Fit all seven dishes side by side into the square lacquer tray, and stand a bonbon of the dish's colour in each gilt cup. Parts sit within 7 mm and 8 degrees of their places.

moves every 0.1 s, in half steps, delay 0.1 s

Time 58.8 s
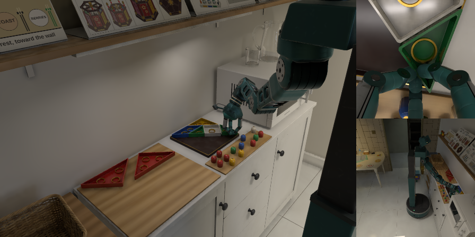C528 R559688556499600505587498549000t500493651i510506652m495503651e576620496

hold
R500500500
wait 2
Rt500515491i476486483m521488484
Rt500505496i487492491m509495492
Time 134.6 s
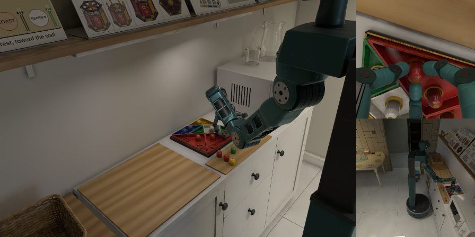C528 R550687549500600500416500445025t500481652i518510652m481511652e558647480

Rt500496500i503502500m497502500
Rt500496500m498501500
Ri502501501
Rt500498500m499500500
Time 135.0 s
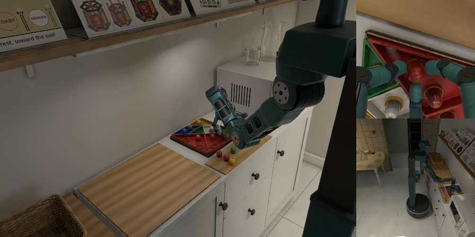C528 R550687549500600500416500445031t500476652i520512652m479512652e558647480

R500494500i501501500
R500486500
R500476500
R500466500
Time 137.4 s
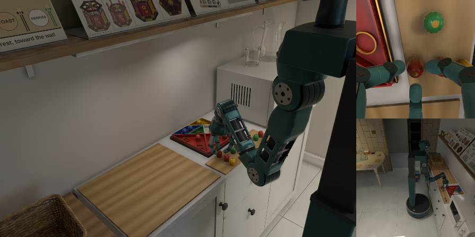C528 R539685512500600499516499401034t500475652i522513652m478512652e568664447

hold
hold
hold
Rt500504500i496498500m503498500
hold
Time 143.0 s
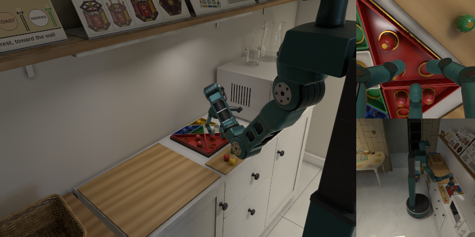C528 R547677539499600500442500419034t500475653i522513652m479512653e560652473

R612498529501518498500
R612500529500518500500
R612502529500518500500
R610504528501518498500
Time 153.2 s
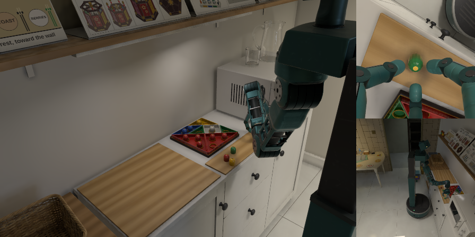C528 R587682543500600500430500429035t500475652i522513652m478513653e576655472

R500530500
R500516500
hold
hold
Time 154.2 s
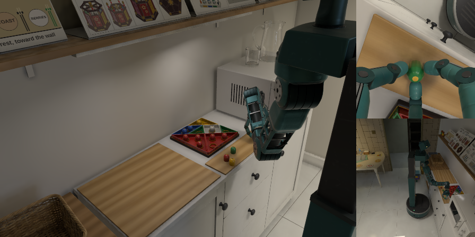C528 R587686543500600500430500429025t500480652i518511652m483510653e577656471

Ri499499499m503498498
Rt500505498i495497497m507496496
Rt500507497i492496496m510494496
hold
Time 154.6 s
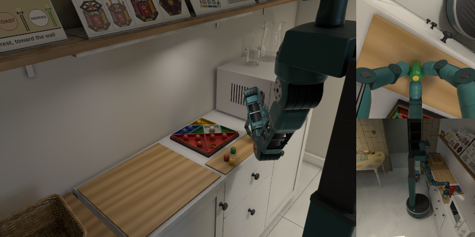C528 R587686543500600500430500429021t500481653i517510652m484509652e577656471

R500498500m508495496
R500492500
R493484505500498497500
R462474523500490497500
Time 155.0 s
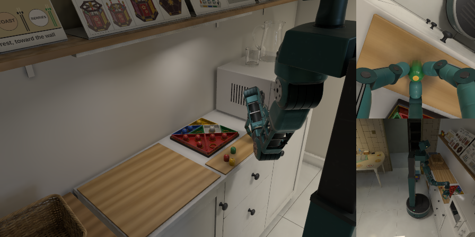C528 R587685543500600500430500429021t500482653i517510652m485509652e576655471

R425470542500480500500
R406472552499476502500
R405478553500474500500
R409486552500474500500
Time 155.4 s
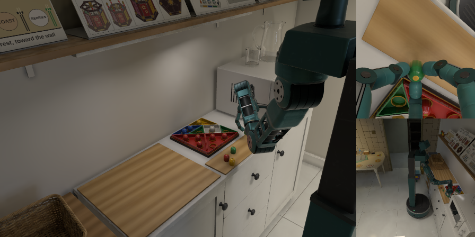C528 R571679553501600500441500420021t500482653i517510652m485509652e569649481

R416494547500476500500t500508497i491495496m510494496
R435498537502482501500t500509496i490494495m511494495
R459500523502490501500
R481500510502496501500i490494495m511493494
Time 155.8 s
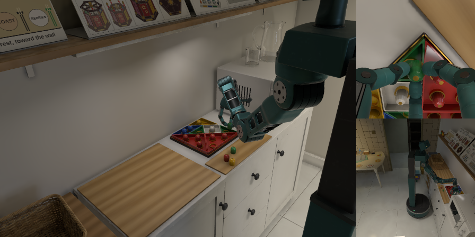C528 R555678562501600499454500411020t500482652i517510652m485509653e562642487

R495500503502498501500t500506497i493496497m508495496
hold
hold
hold
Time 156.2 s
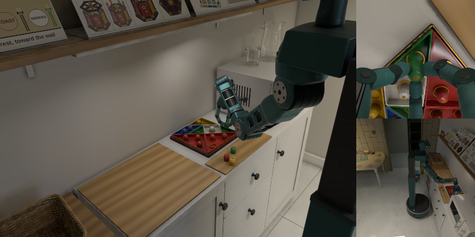C528 R554678563501600500455500411021t500482652i517510652m485509653e562642487

R500518500
R498536499
R500536497
R500526500
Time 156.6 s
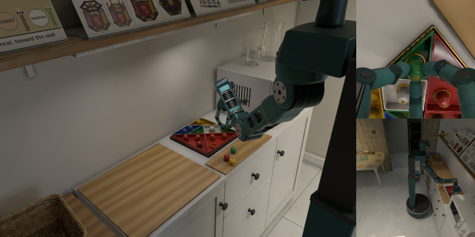C528 R554683562500600500455500411021t500482652i517510652m485509653e562644485

R500514500
hold
hold
Rt500503499i496498498m504498498
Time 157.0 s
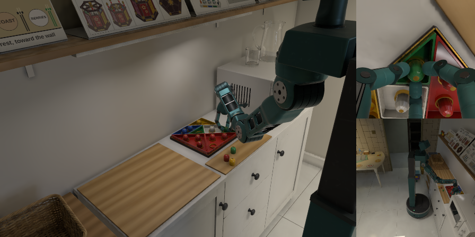C528 R554685562501600500455500411021t500482652i517510652m485509653e562644485

Rt500501500i499500500m501500500
Rt500499500i501500500m499500500
Rt500498500i501501500m499501500
Rt500497500i502501500m498501500
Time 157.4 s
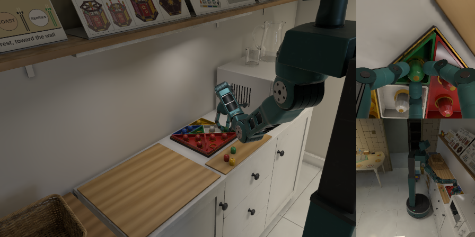C528 R554685562500600500455500411023t500481652i518510652m484509653e562644485

Rt500496500i503502500m497502500
Rt500494500i505503500m493504500
Rt500494500i506503500m493504500
R500502500t500495500i506503500m493504500
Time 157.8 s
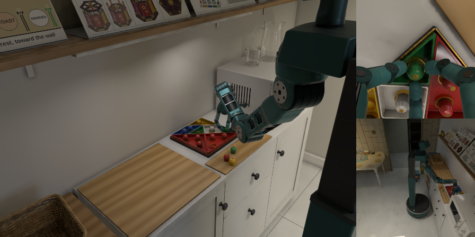C528 R554685562500600500455500411032t500475652i522512652m480512652e563644485

Ri504502501
R500498500t500501501i503502501m496502501
R500490500m498501501
R499480502i501501501m502499501
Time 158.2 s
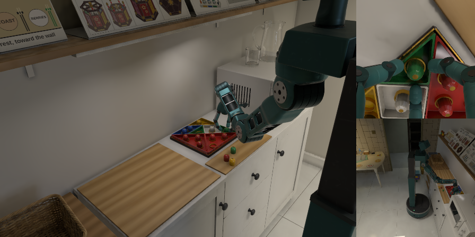C528 R554685562500600500455500411040t500474653i525515653m475514652e563644485

R499470502t500501500i497498500m503498500
R501468474
R502472429
R505480392
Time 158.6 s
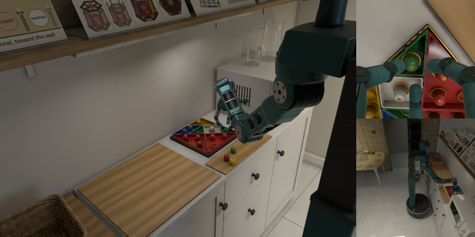C528 R554679559500600500455501411035t500475653i523513653m478513653e562644485

R506486375
R505494370
R504504375497500500500
R504508396
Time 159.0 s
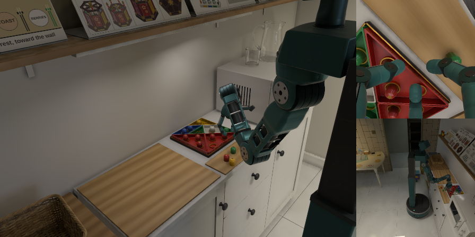C528 R555677529500600501455501411035t500475653i522513652m478513653e565658463

R504508427
R504506459
R501504483
R500502497
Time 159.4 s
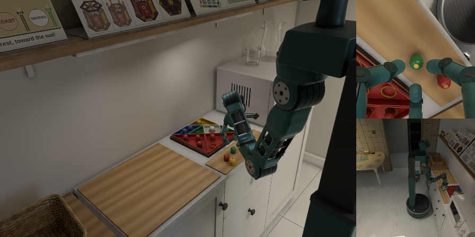C528 R555678518500600501455501411035t500475653i522513652m478513653e567662455

hold
hold
R500520500
R500540500
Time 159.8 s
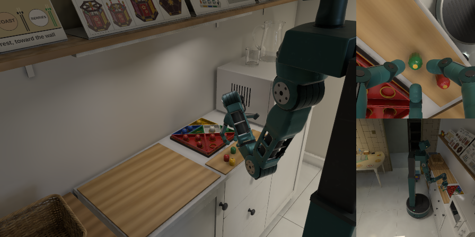C528 R555679518500600500455500411035t500475653i522513652m478513653e567662454

R500542500
R500530500
R500516500
hold
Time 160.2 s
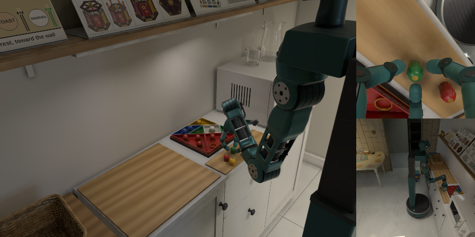C528 R555686518500600500455500411035t500475653i522513652m478513653e569663451

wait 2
Rt500506500i496498500m504497500
hold
Rt500506500i496497500m504497500
Rt500506500i496497500m505497500
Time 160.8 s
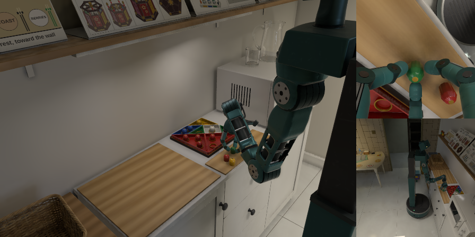C528 R555686518500600500455500411025t500480653i519511653m482511653e569663451

Rt500506500i496497500m505497500
Rt500500499i498499500m500500499
R500500500499500502500t500504497i495497497m505497497
Rt500508496i491495495m510494495
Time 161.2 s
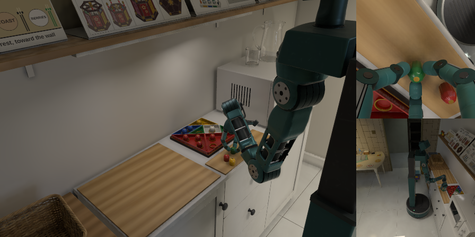C528 R555686518500600500455500411022t500482653i517510653m482510653e569663451

Rt500509496i491495495m511494495
Rt500507497i493496496m509495496
R500496500
R500488500i493496497
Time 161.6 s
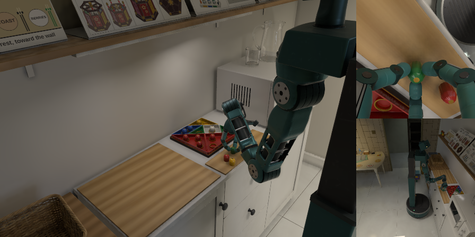C528 R555686518500600499455499411021t500483652i516509652m483510652e569663451

R482472521500496500500
R453454559500490500500
R430452590500482500500
R419462602500480500500
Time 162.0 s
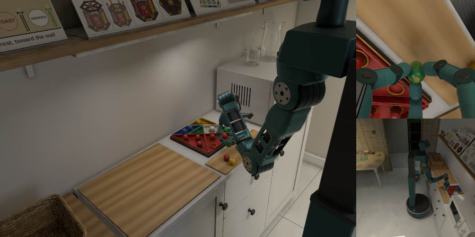C528 R547678529500600499462499408021t500483652i517510652m483510652e562657464

R414476605500478500500
R414486605502478501500t500508497i491495496m510494495
R421494600502480501500t500509496i490494495m511493494
R427504593502482501500i489494495m512493494
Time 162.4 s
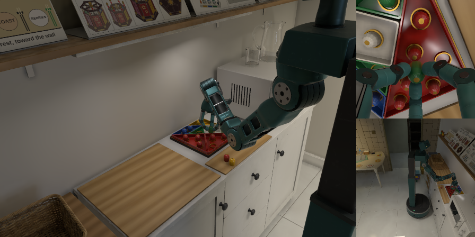C528 R529674552500600498477498403020t500483652i516509652m483510652e552643482

R442514572503486503500
R464520543503490503500
R483518520
hold
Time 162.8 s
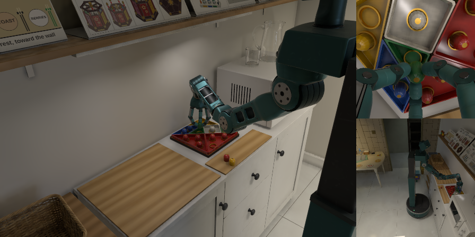C528 R520678563500600499485499401020t500483652i516509652m483510652e547634489

Rt500508497i491495496m510494496
Rt500506498i493496497m508495497
R502502501m508495496
R499512502503500500500
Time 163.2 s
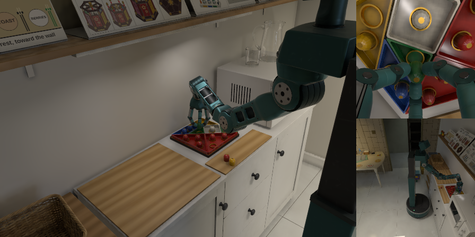C528 R520678563499600499484499401021t500483653i516509652m483510653e547634489

R497530500t500507497
R497538500
R497532500
R499520502
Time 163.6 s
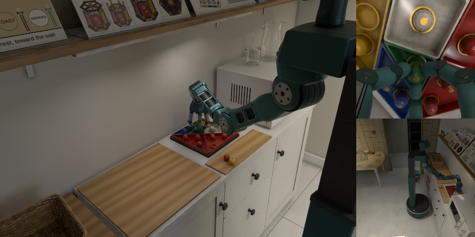C528 R519685563500600500484500401021t500483653i516509652m483510652e547636488

R500510500
hold
hold
hold
Rt500503498i496498498m504497498
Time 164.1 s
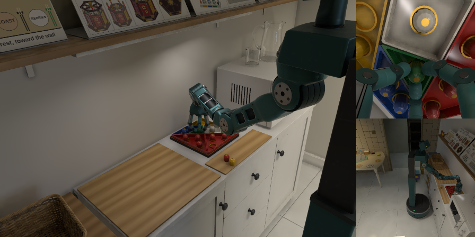C528 R519686563500600501484500401021t500483653i516509652m483510652e547636488

Rt500499500i499500500m501500500
Ri501500500m499500500
Rt500499500i501501500m499501500
Rt500498500i502501500m498501500
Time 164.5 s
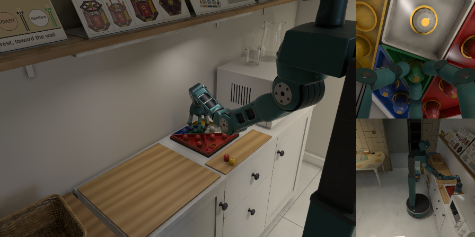C528 R519686563500600501484500401024t500481653i517510652m482511653e547636488

Rt500497500i503502500m498501500
Rt500494500i506504500m496502500
Ri507504500m498501500
hold
